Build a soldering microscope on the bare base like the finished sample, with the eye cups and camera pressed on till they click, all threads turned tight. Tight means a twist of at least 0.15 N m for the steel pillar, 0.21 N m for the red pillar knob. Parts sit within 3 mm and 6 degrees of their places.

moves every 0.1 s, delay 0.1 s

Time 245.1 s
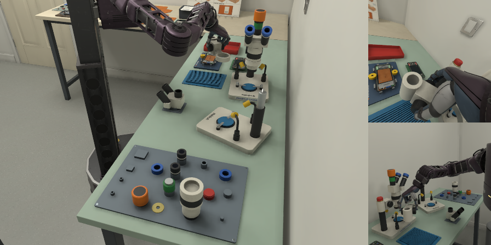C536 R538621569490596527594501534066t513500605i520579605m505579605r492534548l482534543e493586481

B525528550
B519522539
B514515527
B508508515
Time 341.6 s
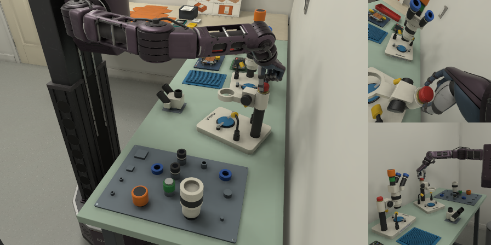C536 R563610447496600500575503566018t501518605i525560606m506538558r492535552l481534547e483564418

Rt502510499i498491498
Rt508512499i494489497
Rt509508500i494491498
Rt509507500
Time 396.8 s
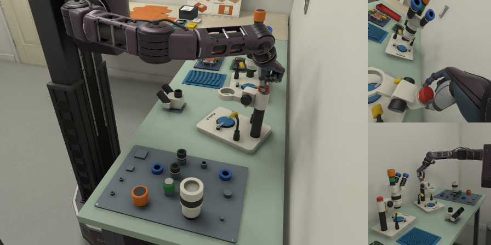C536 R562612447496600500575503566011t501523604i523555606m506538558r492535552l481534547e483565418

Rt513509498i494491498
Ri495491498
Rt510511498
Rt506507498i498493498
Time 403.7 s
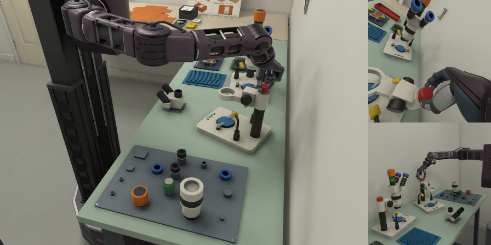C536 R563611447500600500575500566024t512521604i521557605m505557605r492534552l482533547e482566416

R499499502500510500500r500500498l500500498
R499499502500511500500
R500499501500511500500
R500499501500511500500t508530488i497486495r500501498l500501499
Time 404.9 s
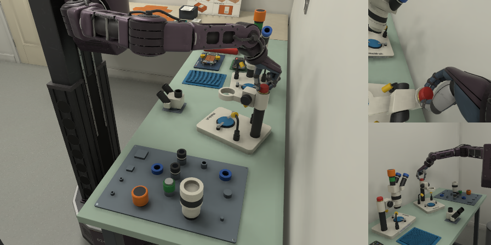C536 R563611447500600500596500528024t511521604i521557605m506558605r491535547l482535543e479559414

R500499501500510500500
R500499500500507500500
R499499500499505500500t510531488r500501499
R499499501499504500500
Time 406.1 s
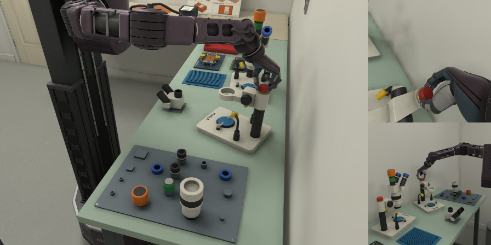C536 R563611447500600500600500504024t512521604i521556605m506558605r491536547l482535543e480556415

R499499500499504499500
R500499501499505500500
R500499501500505500500
R500499501500504500500
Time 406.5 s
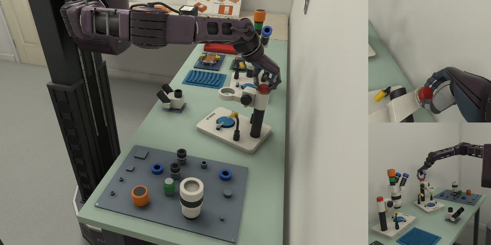C536 R563611447500600500600500499023t512521604i521557605m503556605r491536547l482535543e481555416

R499499501500504500500t510531487i497485495m501485494
R500499501500505500500
R500499501500505500500
R499499501500504500500
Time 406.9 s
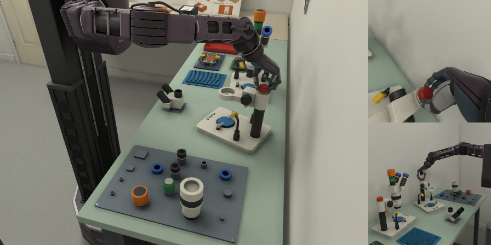C536 R563611447500600500600500494023t512521604i521557605m503556605r491536547l482535543e481555416

R500499501500504500500
R500499501500504500500
R499499501500505500500
R500499501499505500500
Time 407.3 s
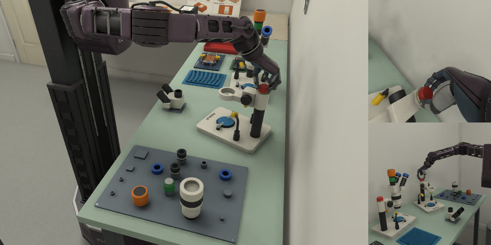C536 R563611447500600500599500489023t512521604i521557605m504557605r491536547l482535543e481555417

R500499501499506500500
R499499501500509500500
R500499501500508499500
R500499501500505500500
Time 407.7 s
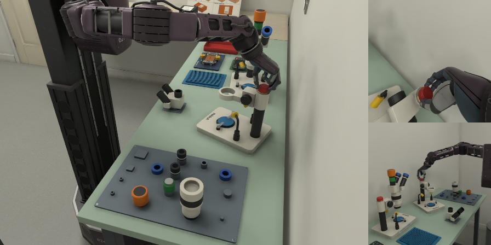C536 R562611447500600500598500480023t512521604i521557605m504557605r491536547l482535543e482554418

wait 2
Rt509524491i497488496m501488495
Rt503508498i499496499m500496499
Rt500499500i500501500m500501500
Rt500497500i500503500m499503500
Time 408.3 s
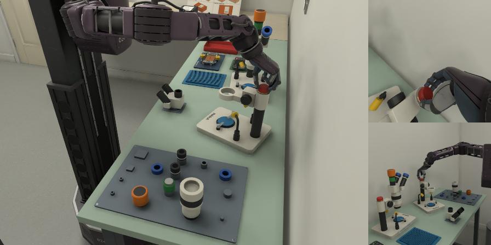C536 R563611447500600500597500477025t511520604i521557605m504557605r491536547l482535543e482554418

Rt501496500i500505500m499505500
Rt502491500i500511500m500510500r500499503l500499503
R499499502t501493500i499508500m501507500
Rt501496500i499504500r500498506l501498505
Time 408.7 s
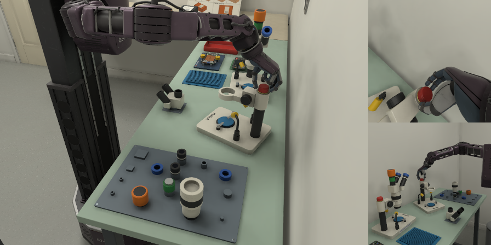C536 R563611447500600500597500476039t512513604i522565605m503565606r492535548l482534544e483554418

Ri499500500m501501500r500499503l500500503
Rt500501500m501500500
Rr500500502l500500501
Rl500500501
hold
Rr500500502l500500501
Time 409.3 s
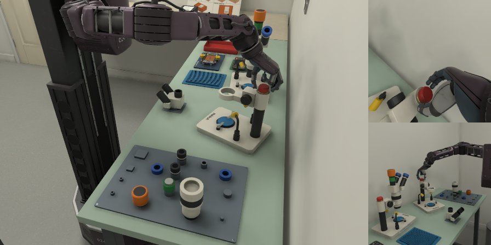C536 R563611447500600500597500476042t513512604i520567605m505567605r492534554l481534548e483554418

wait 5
Rt500488500i499512500m500512500
Rt500482500i499515501m500518500
hold
Ri500508500
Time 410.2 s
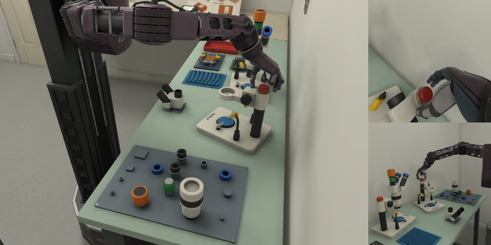C536 R563611447500600500597500476062t513502605i520576606m505577606r492534555l481534549e483554418

hold
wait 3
R499498501
R499496501
R499490502
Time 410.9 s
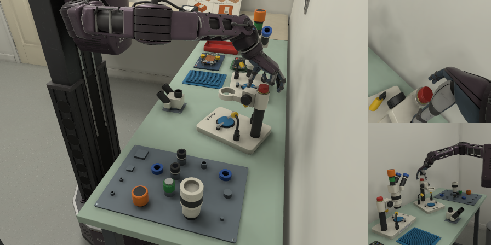C536 R563611447500600500597500476078t513494604i520584606m505584605r492534555l481534549e482554418

R498482502500501500500e498488501
R498477501500502500500e497485501
R498473501500503500500e498485502
R500476501500504500500
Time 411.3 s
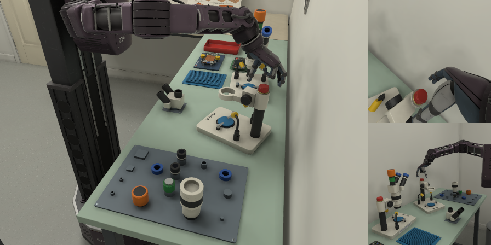C536 R562605447500600500597500475078t513494604i520584606m505584605r492534555l481534549e482550418

R501484502
R501491502500502500500
hold
hold
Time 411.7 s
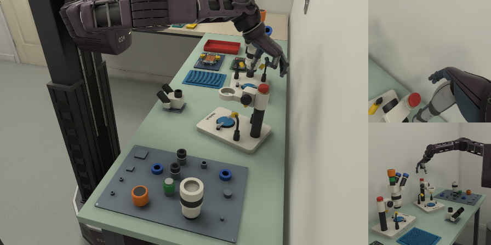C536 R563597447500600500596500471078t513494604i520584606m505584605r492534555l481534549e482547419

hold
B496500500
B484500501
B470500502
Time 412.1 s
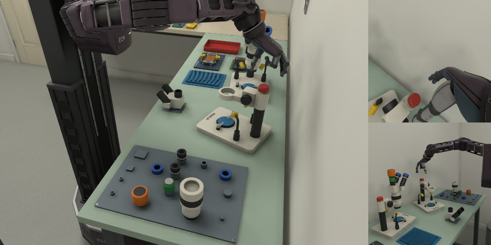C536 R562597447500600501595501470078t513494604i520584606m505584605r492534555l481534549e481546420

B464499502
B469499502
B483500501
hold
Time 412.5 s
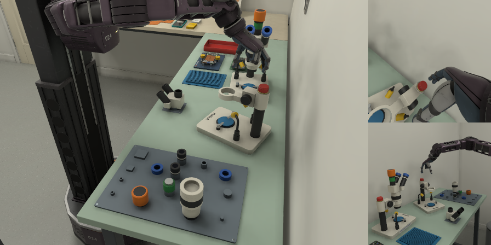C536 R548596452501600500596500471078t513494604i520584606m505584605r492534555l481534549e469546423

hold
hold
hold
hold
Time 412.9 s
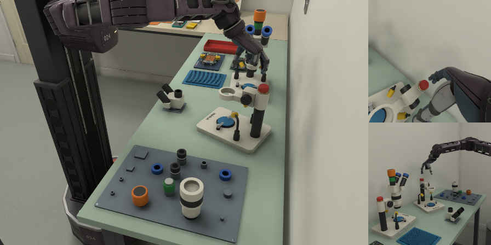C536 R550598452499600501596501471078t513494604i520584606m505584605r492534555l481534549e468546424

hold
hold
hold
hold
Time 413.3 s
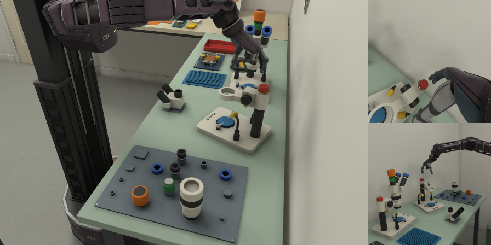C536 R549597452500600500596500471078t513494604i520584606m505584605r492534555l481534549e468546424

hold
R496501495
R492504488500501500500
R486509477500502500500
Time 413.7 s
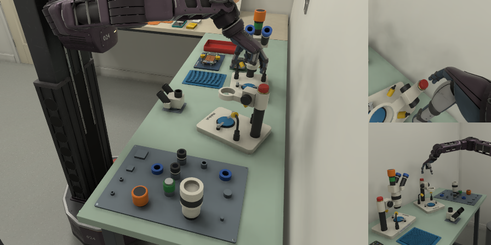C536 R548597452500600500596500471078t513494604i520584606m505584605r492534555l481534549e467547423

R481513467500503500500
R478515460500503500500
R477516458e473508475
R476516458499502500500e472508477
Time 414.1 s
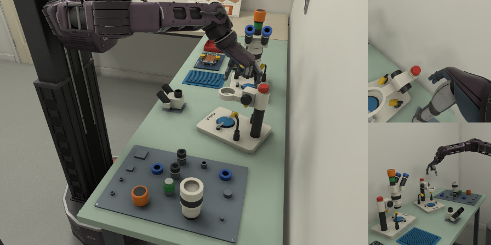C536 R541603438500600501595500467078t513494604i520584606m505584605r492534555l481534549e459550414

R476516457499502500500e470509478
R476517457500502500500e470511480
R477516457e469511482
R476516456e469511484
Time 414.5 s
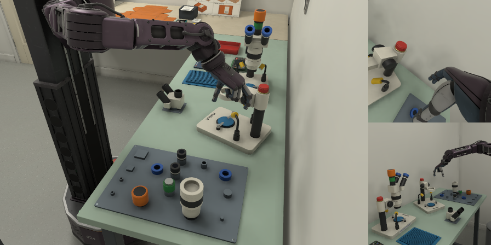C536 R532610419500600500594500465078t513494604i520584606m505584605r492534555l481534549e447554404

R476516457e472510487
R475516457499499500500
R476515458
R475515457500498500500
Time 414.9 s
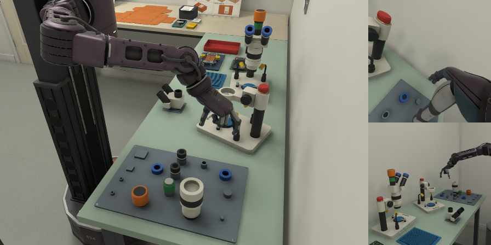C536 R522617400500600500594500465078t513494604i520584606m505584605r492534555l481534549e434558398

R475515457500498500500
R476515459500497500500
R477514462500497500500
R481512468499498500500
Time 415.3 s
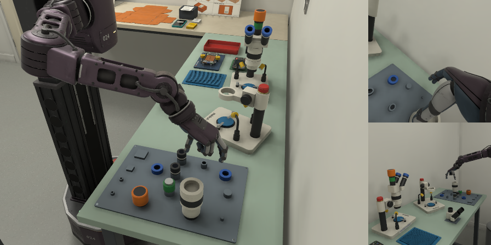C536 R511624381500600500595500468078t513494604i520584606m505584605r492534555l481534549e425563395

R485510475499498500500
R490507484e498503499
R493505491
R497502497
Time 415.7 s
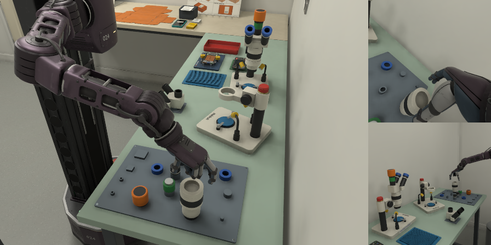C536 R505629370500600500596500471078t513494604i520584606m505584605r492534555l481534549e421566395

R499500500
hold
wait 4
R500502502
R501506502
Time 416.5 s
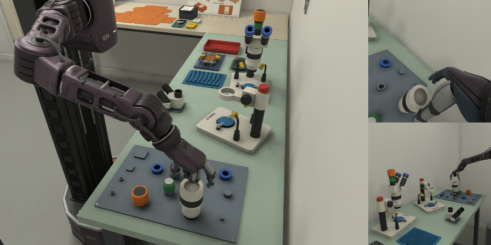C536 R504629368500600500596500471078t513494604i520584606m505584605r492534555l481534549e421566395

R501511501
R501514501500499500500
R500516501
R500516501
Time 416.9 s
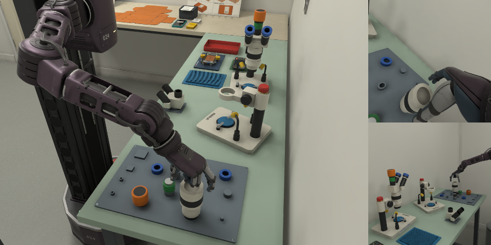C536 R505634368500600500596500471078t513494604i520584606m505584605r492534555l481534549e423568395

R500512501
R500507502
R499503502
hold
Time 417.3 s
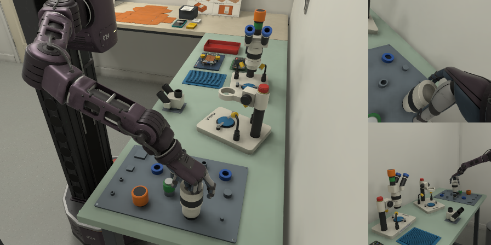C536 R505639368500600500596500472078t513494604i520584606m505584605r492534555l481534549e425570396

hold
R500499501
Rt500505500i500496500m500495500l501499501
hold
Rt500505500i500497500
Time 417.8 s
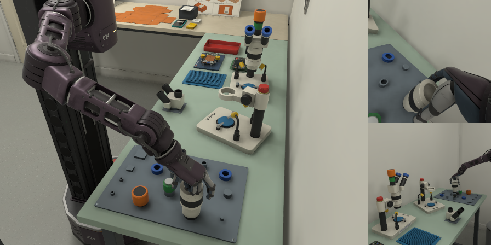C536 R505640368500600500596500472073t513496605i520582606m505582605r492534555l482533550e425570396

Rt500504500i500497500m500495500
Rt500505500i500497500m500495500
Rt500505500i500497500m500495500
Rt500505500i500497500m500495500
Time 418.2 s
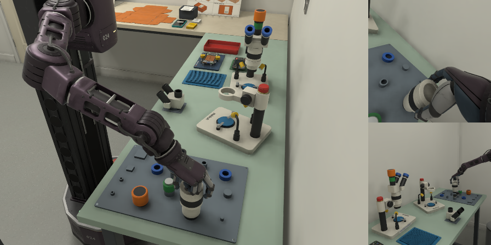C536 R505640368500600500596500472062t513502605i520578606m505576605r492534555l482533550e425570396

Rt500505500i500497500m500495500
Rt500504500i500497500m500495500
Rt500499500i500497500m500498500
Ri500497500m500500499
Ri500497500m500501500
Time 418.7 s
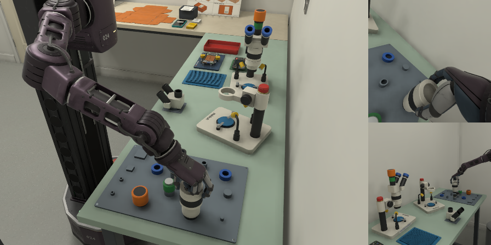C536 R505640368500600500596500472056t513504605i520573606m505572605r492534555l482533550e425570396

Ri500497500
Ri500497500
Rt500505500i500499500m500498500
Rt500516500i500495500m500492499r500500498l500500498
Rt501526497i499489499m500488498
Rt501527496i499487499m500487497r500500497l501500498
Rt501527495i499485498m500485497l501500498
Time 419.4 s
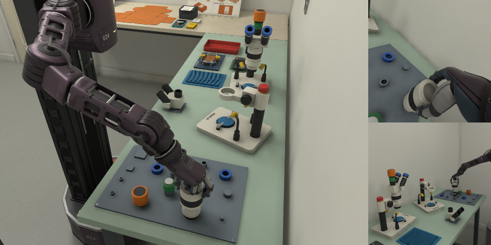C536 R505640368500600500596500472051t513507605i520571606m505572605r492534554l482533549e425570396

Rr500500498
Rr500500498l500500498
Rr500500498l500500498
hold
Rt502527495r500500498l500501498
R500495502
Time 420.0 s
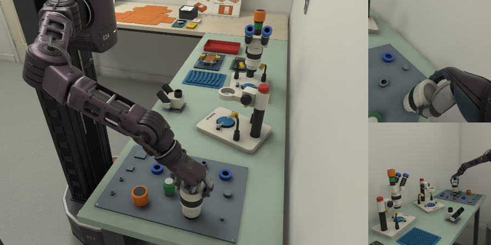C536 R505640368500600500596500472050t513508605i520570605m505571605r492534550l482533545e425570396

R501491505
R504483513r500501498l500501499
R508477523
R513473533
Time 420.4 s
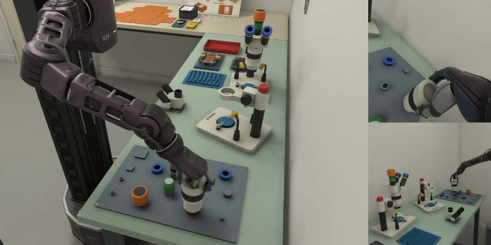C536 R506636372500600500596500472050t513507605i520570605m505571605r492534548l482534544e424569395

R517472541
R519471546e510482503
R518471546r499501499l500501499
R518470546
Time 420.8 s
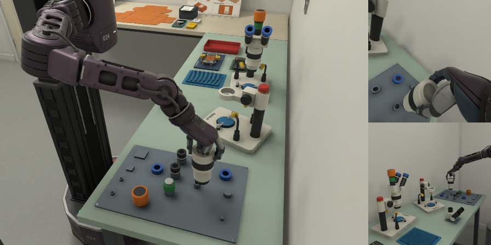C536 R514624389500600500596500472050t513507605i520570605m505571605r492535548l482535543e426563396

R517470546
R517471546
R516471546
R516471547e522483510
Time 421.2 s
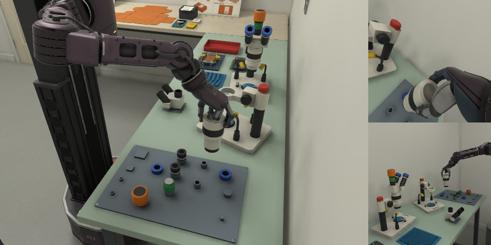C536 R521613408500600500596500472050t513507605i520570605m505571605r491535547l482536542e433557398

R516472548500501500500e526481513
R515475549e527483515
R515477551500501500500e528483518
R514481551500501500500
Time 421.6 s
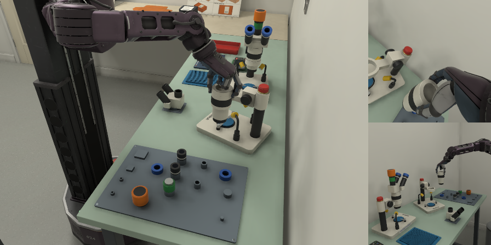C536 R528602428500600500596500471050t513507605i520570605m505571605r491535547l481536542e443550403

R514485552500501500500
R514491553501502500500
R513496551e531492528
R511501547500501500500e528493528
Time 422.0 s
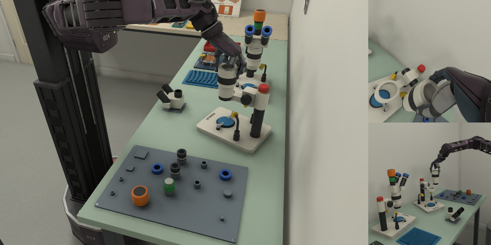C536 R534597450499600500595501468050t513507605i520570605m505571605r491535547l481536542e457545413

R508503538
R505504526500501499500
R502503514
R500501506
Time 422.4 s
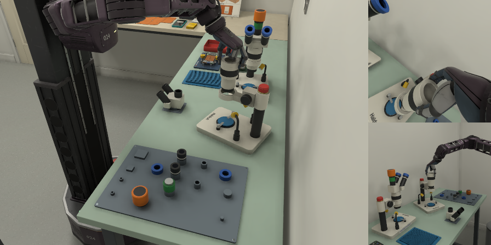C536 R537599464500600500594500467050t513507605i520570605m505571605r491535547l481536542e466544424

hold
hold
hold
hold
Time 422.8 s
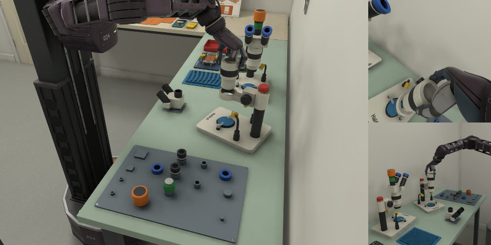C536 R537600464500600500594500467050t513507605i520570605m505571605r491535547l481536542e467544424

hold
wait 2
R499498502
Rt503528495r500501500
hold
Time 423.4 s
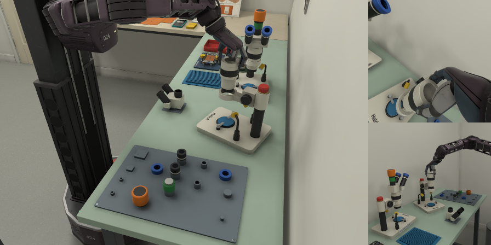C536 R537600464500600500594500467050t513507605i520570605m505571605r491535547l481536542e467544424

hold
R500502502
R501505502499500500500
R501507501
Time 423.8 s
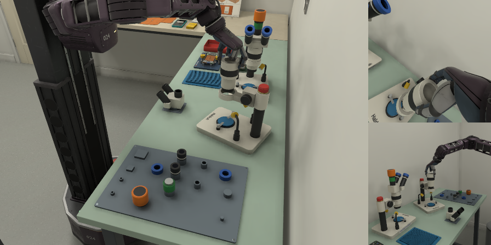C536 R537600465500600500594500467050t514507605i520570605m505571605r491536547l482536542e467544424

R500506501
R499503502
R499500502
hold
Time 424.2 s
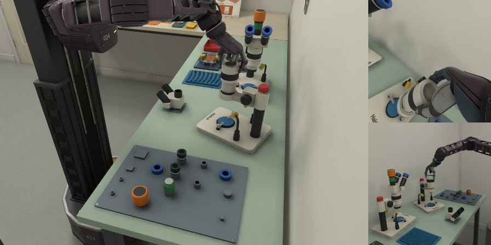C536 R538603465500600500594500467050t514507605i520570605m505571605r491536547l482536542e468546425

hold
Rt500528495
R499500502
hold
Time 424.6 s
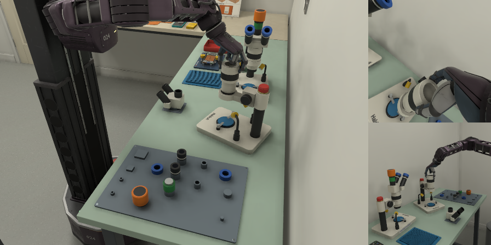C536 R538603465500600500594500467050t514507605i520570605m505571605r491536547l482536542e468546425

R499501501
hold
R500500500
hold
